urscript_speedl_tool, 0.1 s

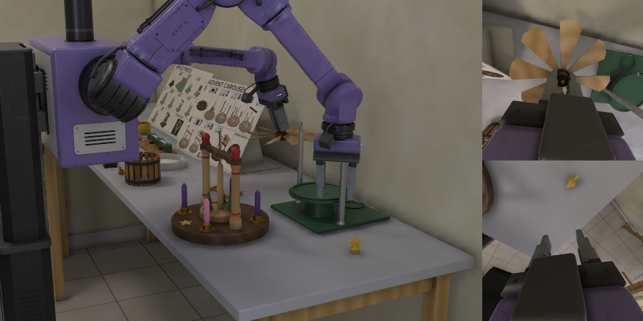R 203 419 1316, 0 100 0, 97 0 -23, 52. L 122 395 1901, 31 94 15, 46 0 -89, 23. Base. Camera 591, 0 26 97, 100 0 0

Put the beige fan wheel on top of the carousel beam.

speedl(in_tool([0.000, 0.000, 0.000, 0.00, 0.00, 0.00]), a=5) # right
rq_move(115) # right
speedl(in_tool([-0.001, 0.057, -0.221, 0.00, 0.00, 0.00]), a=5) # left
rq_move(255) # left
set_base([0.000, 0.000, 0.00])
